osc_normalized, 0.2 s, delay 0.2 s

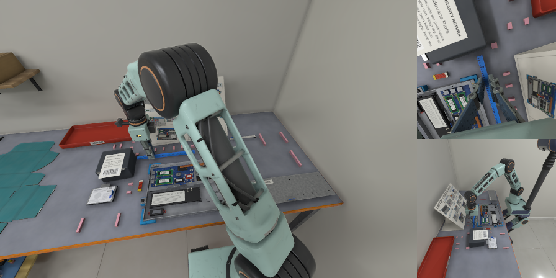R 496 313 847, 0 -1 -100, 100 1 0, 13. Base. Camera 1 123 1383, 71 -10 -69, -14 -99 0

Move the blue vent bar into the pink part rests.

[0.001, 0.002, -0.043, 0.000, 0.000, 0.000, 1.00, 0.000, 0.000, 0.000]
